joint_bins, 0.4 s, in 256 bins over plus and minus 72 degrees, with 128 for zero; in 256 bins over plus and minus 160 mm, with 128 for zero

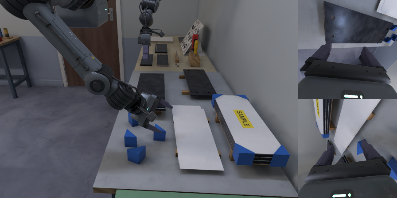R joints 36 96 -88 100 6 22 -35, 403 -503 121, 64 43 -64, -40 -52 -76, 86. L joints 89 29 -104 130 -57 -13 6, 308 1 193, 1 -38 -93, 1 -93 38, 94. Torso joints 463. Base. Camera 389 -1183 554, -5 88 -46, 100 6 0

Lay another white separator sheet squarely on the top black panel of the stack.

124 121 118 111 162 127 156 233 128 128 128 128 128 128 128 255 128 128 128 128
